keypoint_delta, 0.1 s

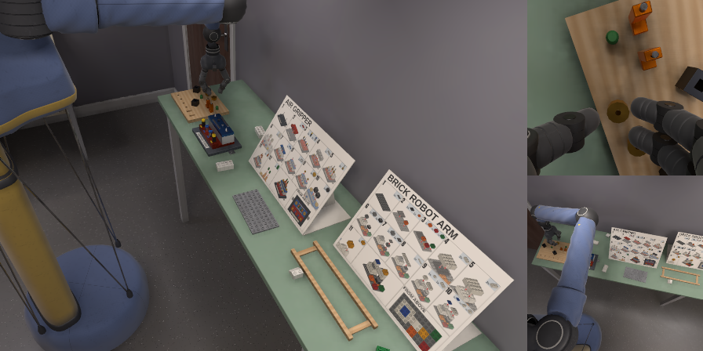R -195 930 1698, 0 100 -1, -99 0 -11, 28, tips 0 -26 177, 15 24 178, -15 24 178. Base. Camera 1004, 2 65 76, 100 -4 0

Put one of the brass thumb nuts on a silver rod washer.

R499505504500501500500501500t500500500i500500500m500500500 B500500500
